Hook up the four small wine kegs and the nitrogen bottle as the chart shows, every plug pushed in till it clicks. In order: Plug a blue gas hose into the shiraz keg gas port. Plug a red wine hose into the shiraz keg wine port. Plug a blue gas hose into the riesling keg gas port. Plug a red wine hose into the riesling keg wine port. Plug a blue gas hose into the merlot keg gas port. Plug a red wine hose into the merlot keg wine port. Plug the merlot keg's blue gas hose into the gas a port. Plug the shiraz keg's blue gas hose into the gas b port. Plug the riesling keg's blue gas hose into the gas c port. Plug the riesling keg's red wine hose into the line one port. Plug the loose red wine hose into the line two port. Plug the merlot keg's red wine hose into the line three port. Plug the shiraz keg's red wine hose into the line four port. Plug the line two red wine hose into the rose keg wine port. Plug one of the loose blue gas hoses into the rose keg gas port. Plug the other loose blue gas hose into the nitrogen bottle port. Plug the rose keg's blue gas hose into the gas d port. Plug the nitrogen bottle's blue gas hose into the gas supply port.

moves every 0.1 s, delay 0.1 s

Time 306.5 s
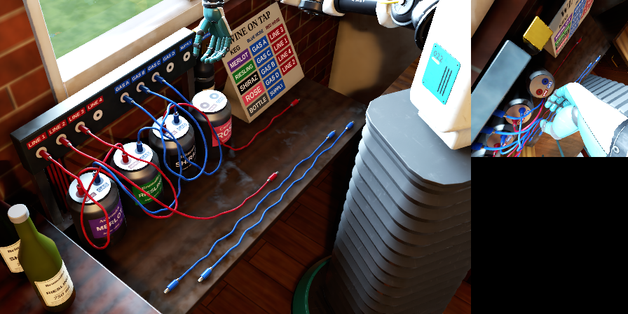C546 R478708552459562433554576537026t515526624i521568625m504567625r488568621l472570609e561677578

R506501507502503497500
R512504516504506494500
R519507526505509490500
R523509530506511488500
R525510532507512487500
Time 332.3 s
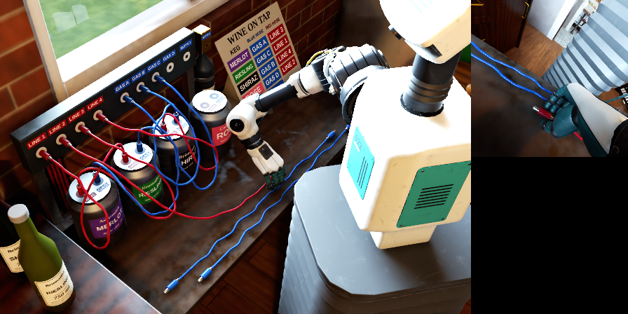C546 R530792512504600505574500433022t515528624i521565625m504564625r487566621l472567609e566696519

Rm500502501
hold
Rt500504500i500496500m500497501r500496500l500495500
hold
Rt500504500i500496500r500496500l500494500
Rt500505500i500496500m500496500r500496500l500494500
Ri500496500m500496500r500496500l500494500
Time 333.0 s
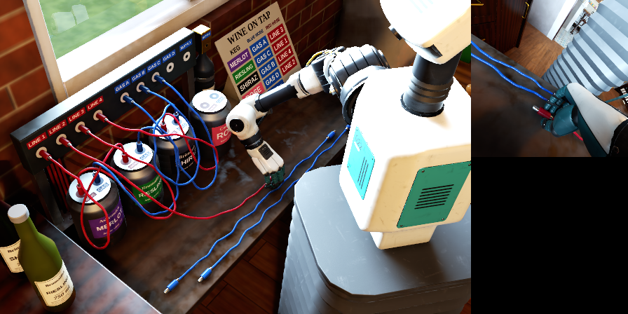C546 R530792512504600504574500433016t516530625i521561625m504562625r487561621l472560609e565696519

Rt499505500i500495500m500496501r500496500l501494500
Rt499500500i499500500m500496501r500495500l501495500
Rm500496500r500495500
Rt499504499i500498499m499500500r500495500l500499500
Rt500509498i500495499l500501500
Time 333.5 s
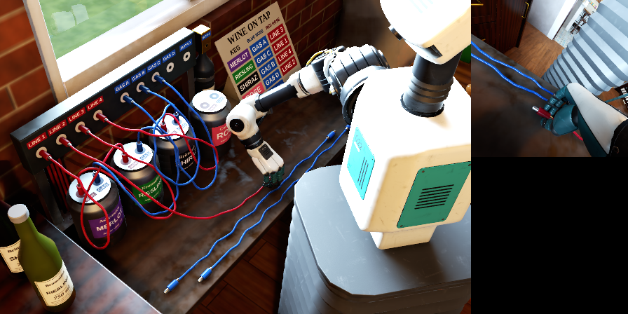C546 R530792512504600505574500433013t516531625i521560626m504557625r487554622l473553609e566696519

Rt500513496i500493498m500499499
hold
Rt500512497
hold
hold
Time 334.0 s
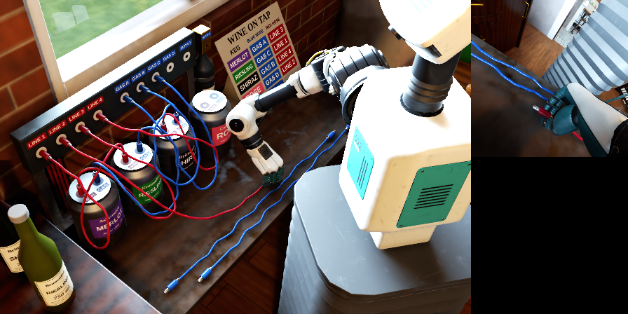C546 R530792512504600505574500433011t516533625i521559626m504558624r487553622l473555609e565696519

R501498499t501518494i499490497m500497499
R501493500t502527490i499485495m501494498
R500483500t503529488i499484494
R499473500i499483493m501493497
R499465499t502528488i499482493l500499500
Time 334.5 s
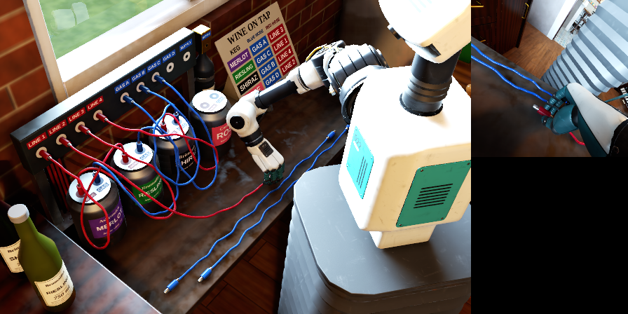C546 R530787512504600505574500433009t516535624i521560626m504558625r487554622l473555609e565690523

R499465498
R499476498m500492497
R500489498
R500497499t502525490i499484494m500493497r501497499
Rt501521493i499486496m500494498
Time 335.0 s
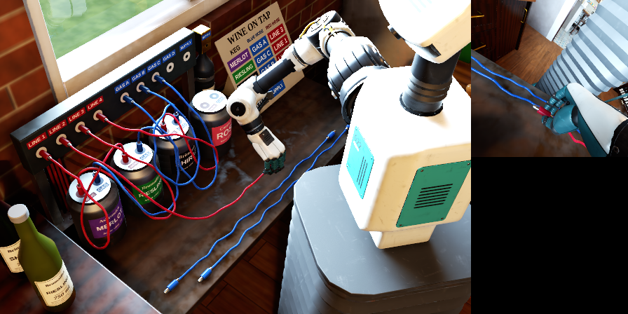C546 R530778512504600505574500433009t516535624i521560626m504558625r487554622l473554609e562677528

Ri499486495
Rl500499500
R499497498t501522492i500484495m501493497r500496499
R494491492503497499500
R488483485506493499500
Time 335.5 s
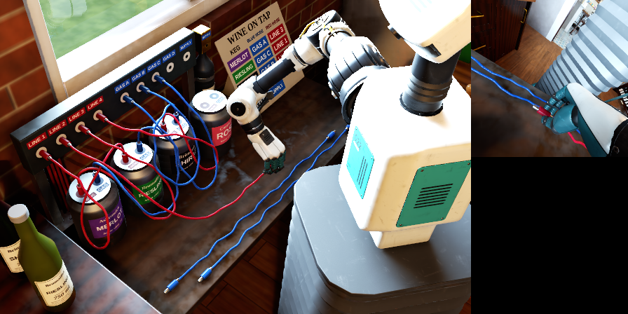C546 R530777511504600506575501434009t516534625i522559627m504557626r487553623l473553609e561677529

R478472477507490500500
R470465473507490501500t502524491i498484494m500493497l500499500
R465462471505491502500t502527489i498483493m500492496
R464463472502493503500t503529487i498481492m500491496
R462464474496496505500t503531487
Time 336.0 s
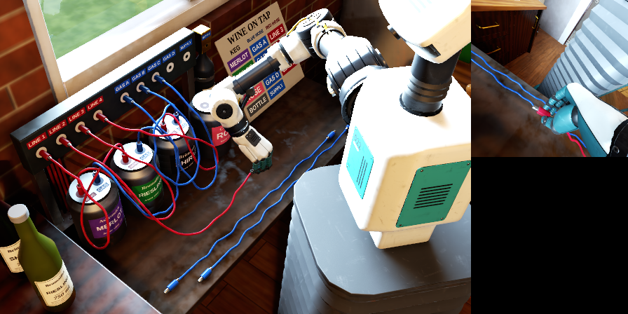C546 R515761499500599516584508447009t516534625i522559627m504557625r487553623l472552609e554677528

R460466475492499506500
R460469474488503507500
R461472472487505507500
R469478476490506506500
R478483480494505505500
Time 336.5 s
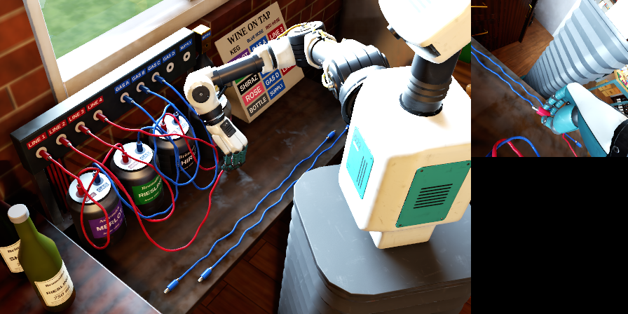C546 R496746486490599499581508442008t516535625i523559627m503557626r487552622l472552609e548683525

R489490488
hold
R500499498
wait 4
R500499499
hold
hold
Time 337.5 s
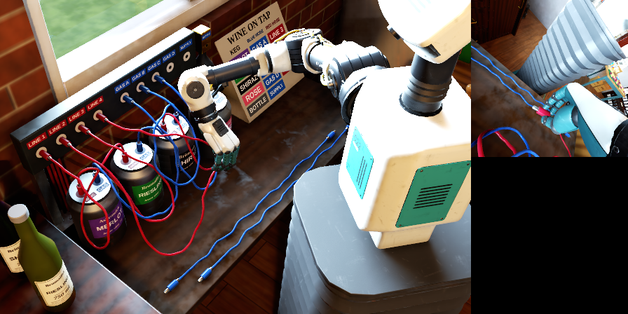C546 R493744483487599497580509440008t516535625i523559627m503557626r487551622l472552609e547685524

B499499500
B497497500
R500499499 B493494500
B489491500
B484487500
B481484500
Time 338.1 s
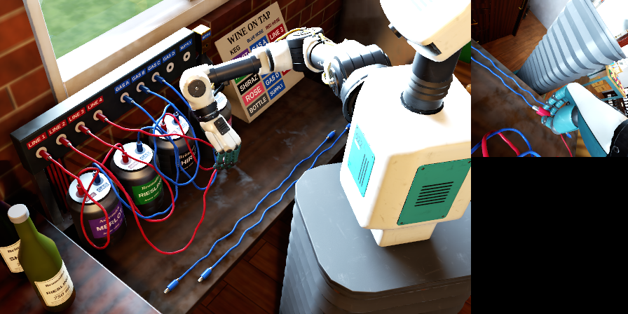C546 R495744486487599497580508440008t516535625i523559627m503557626r487551622l472552609e551685528

B477481500
B475479501
B472476501
B470474500
B467473500
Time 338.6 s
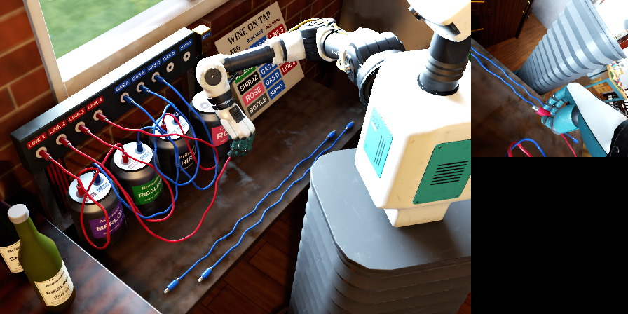C546 R507744501487599497580509440008t516535625i523559627m503557626r487551622l472552609e561685542

B466472500
B464470501
B464470500
B464470500
B464470500
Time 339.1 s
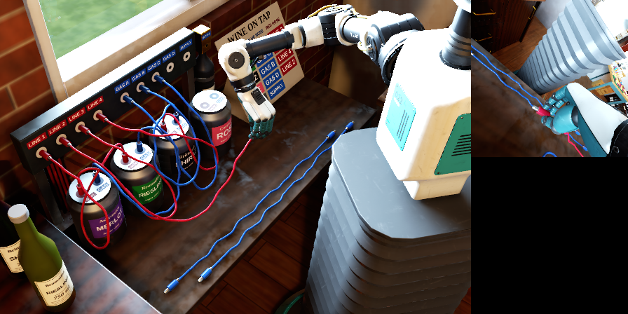C546 R521744517487599497580509440008t516535625i523559627m503557626r487551622l472552609e576685560

B465470501
B466471501
B468473500
B469475500
B472476500
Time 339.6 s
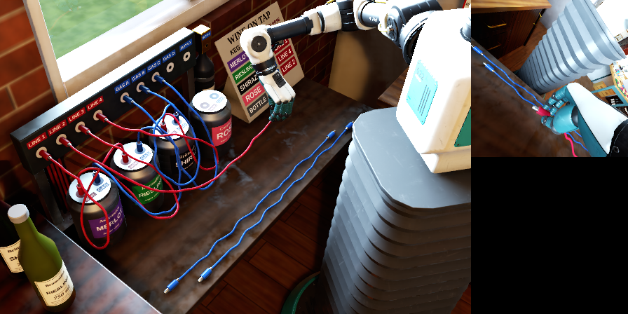C546 R535744535487599497580509440008t516535625i523559627m503557626r487551622l472552609e590685577

R500499498 B475479501
B478481500
B481484500
B485487500
B489491501
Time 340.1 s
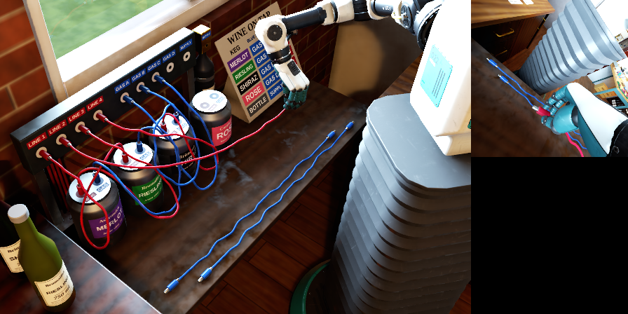C546 R545744547487599497580509440008t516535625i523559627m503557626r487551622l472552609e599685588

B493494500
hold
hold
hold
hold
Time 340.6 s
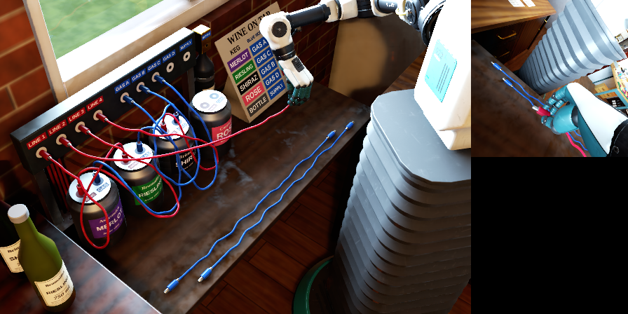C546 R547744549487599497580509440008t516535625i523559627m503557626r487551622l472552609e601685590

hold
R493492495496500503500
R485484490492500506500
R476477484488501509500
R472474481486501511500
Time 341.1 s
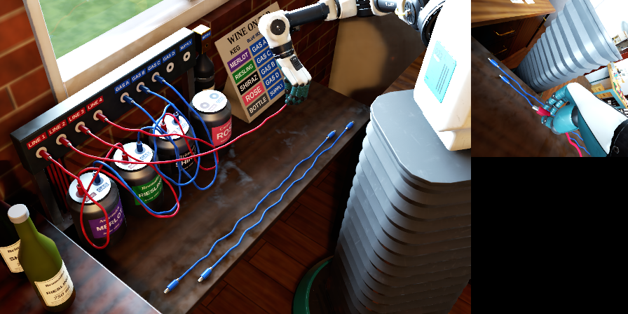C546 R543741546482598490579508440008t516535625i523559627m503557626r487551622l472552609e599683590

R470472480485502512500
R471472481485501512500
R471472483485501513500
R470473485485502514500
R469474488486503515500
